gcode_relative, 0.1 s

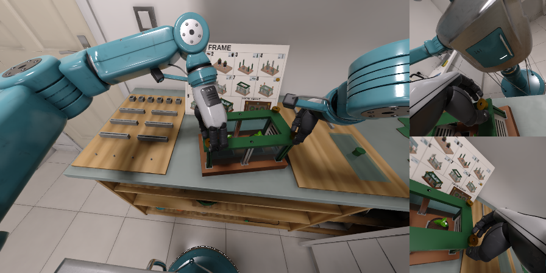R 464 -217 980, 0 0 -100, 92 -40 0, 32, tips 15 23 125, 24 70 126, 7 70 125. L 419 19 980, 0 0 -100, 82 58 0, 32, tips 15 -23 124, 24 -71 126, 7 -70 125. Base. Head 6 49. Camera 191 8 1254, 66 7 -75, 10 -100 0

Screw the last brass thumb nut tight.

T1 G91 G1 X0.4 Y-0.6 Z0.6 A-0.1 B0.2 C10.5 S32.5
T2 G91 G1 X-0.7 Y0.4 Z0.7 A0.2 B-0.1 C10.5 S32.0
